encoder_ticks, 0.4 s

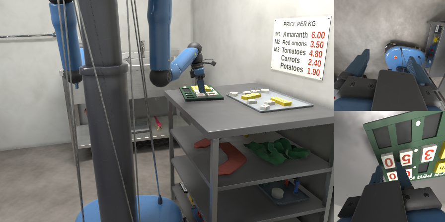R joints 32 -11 124 -9 -107 -130, 318 -401 879, 2 -18 -98, 100 9 0, 35. L joints 12 6 108 0 -114 -12, 450 293 883, 0 0 -100, 0 -100 0, 94. Torso joints 704. Base. Camera -1142 -297 1216, 95 6 -30, 5 -100 -3
2412,1927,3462,1951,830,569,35,2183,2112,3281,2048,751,1913,94,704,0,0,2048

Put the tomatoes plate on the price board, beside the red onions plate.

2495,2029,3382,1964,776,832,54,2183,2112,3281,2048,751,1914,94,704,0,0,2048
